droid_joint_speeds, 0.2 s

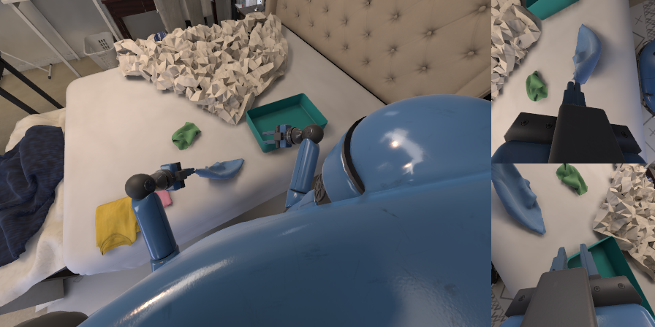R joints 41 -3 122 49 -96 -104, 465 -330 189, 67 42 -62, 74 -34 58, 28. L joints -10 -3 130 29 -94 -93, 455 42 196, 37 -55 -75, -80 22 -56, 1. Torso joints 586. Base. Camera 88 -29 809, 42 -22 -88, -45 -89 0

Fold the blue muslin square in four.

[0.00, 0.00, 0.00, 0.00, 0.00, 0.00, 0.70, 0.17, -0.22, 0.01, -0.09, 0.09, 0.02, 1.00, 0.000, 0.000, 0.000, 0.00]
